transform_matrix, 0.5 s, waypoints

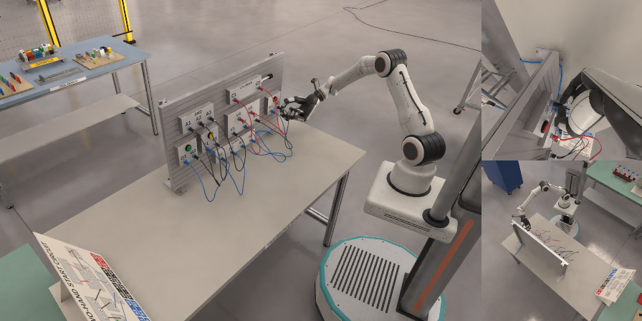R 732 -192 185, 70 71 12, 4 12 -99, 0, tips 23 52 155, 26 80 157, 9 64 89, -14 62 80, -33 60 72. Base. Camera 130 1258 1093, 39 -68 -63, -86 -51 1
matrix: 0.714 0.042 0.699 0.732 -0.698 0.123 0.706 -0.192 -0.056 -0.992 0.117 0.185; gripper: 0.000; thumb: 0.023 0.052 0.155; index: 0.026 0.080 0.157; middle: 0.009 0.064 0.089; ring: -0.014 0.062 0.080; little: -0.033 0.060 0.072
base: 0.000 0.000 0.000

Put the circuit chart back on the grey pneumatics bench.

matrix: 0.715 0.042 0.698 0.732 -0.697 0.122 0.707 -0.191 -0.056 -0.992 0.117 0.185; gripper: 0.023; thumb: 0.022 0.032 0.158; index: 0.023 0.100 0.158; middle: 0.009 0.061 0.101; ring: -0.014 0.057 0.087; little: -0.030 0.057 0.079
